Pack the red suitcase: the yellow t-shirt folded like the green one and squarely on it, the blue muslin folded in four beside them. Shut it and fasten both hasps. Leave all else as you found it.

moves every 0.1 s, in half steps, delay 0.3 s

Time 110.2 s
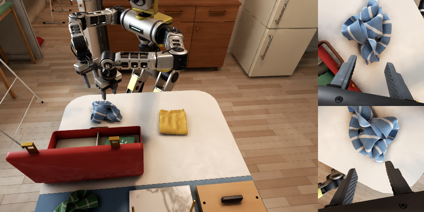C543 R430666463515598489440500420049e393616535 L455666444485598511561500580050e534614454

B519502580
B520502581
B520501580
B519501578
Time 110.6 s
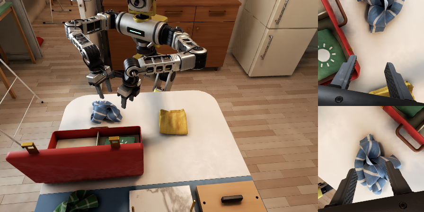C543 R450666447518598492457500410049e400616507 L478666433483598508543500590050e556614460

B519501576
B518501572
B517501567
B515501561
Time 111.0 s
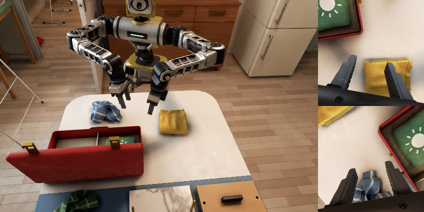C543 R477666434519598496480500402049e414616480 L507666427482598504520500598050e576614472

R498500500 B513501555
R498500500 B512501548
L498500500 B510501540
B508500531
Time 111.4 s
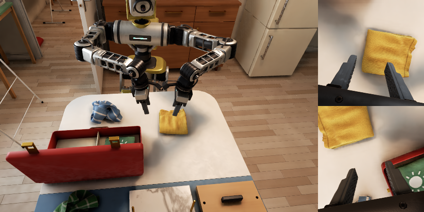C543 R503666427519598501502500400049e429616461 L534666428481598500498500600050e589614484

B505500521
R498500500 B503500512
R496500500 L498500498
R498500500
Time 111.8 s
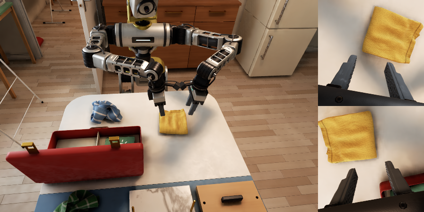C543 R514666426519598502511500401049e438616453 L545666430481598498489500599050e595615492

hold
hold
R500512500504500500500 L498512496504502500500
R500526500506502500500 L496526494506504500500
